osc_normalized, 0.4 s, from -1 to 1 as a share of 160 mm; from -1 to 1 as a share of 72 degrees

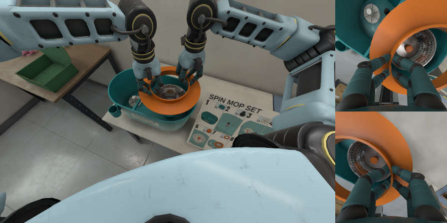R 408 -191 275, 0 0 -100, 1 -100 0, 0, tips 18 -7 131, 19 7 131, -19 7 131, -19 -7 131. L 408 -40 274, 0 0 -100, 0 -100 0, 0, tips 18 7 131, 19 -7 131, -19 -7 131, -19 7 130. Base. Camera 116 -20 613, 46 -14 -88, -29 -96 0

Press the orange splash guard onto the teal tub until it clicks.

[0.001, -0.009, -0.184, 0.000, -0.001, -0.004, 0.99, 0.000, 0.000, 0.000, 0.000, 0.000, 0.000, 0.000, 0.000, 0.000, 0.000, 0.000, 0.000, 0.005, -0.009, -0.182, 0.000, -0.004, -0.008, 1.00, 0.000, 0.000, 0.000, 0.000, 0.000, 0.000, 0.000, 0.000, 0.000, 0.000, 0.000, 0.000, 0.000, 0.000, 0.000]
